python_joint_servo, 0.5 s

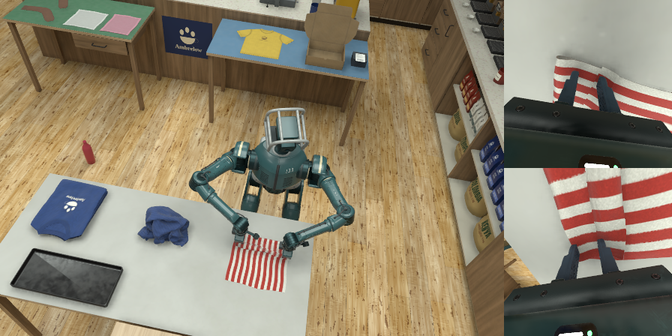R joints 105 31 -113 99 -66 80 -30, 414 -126 821, -25 0 -97, 97 -1 -25, 31. L joints 98 29 -104 90 109 -87 -32, 446 120 822, -25 -1 -97, 97 1 -25, 32. Torso joints 266. Base. Camera 1494 -4 2618, -66 -6 -75, -18 98 7
right.servo_j([1.829, 0.548, -1.971, 1.720, -1.158, 1.403, -0.515])
right.gripper.move(0.031)
left.servo_j([1.704, 0.512, -1.815, 1.562, 1.911, -1.523, -0.556])
left.gripper.move(0.032)
torso.move(0.266)
base.move(0.000, 0.000, 0.000)

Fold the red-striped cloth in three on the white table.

right.servo_j([1.814, 0.524, -1.966, 1.649, -1.149, 1.424, -0.557])
right.gripper.move(0.032)
left.servo_j([1.715, 0.487, -1.838, 1.505, 1.929, -1.520, -0.595])
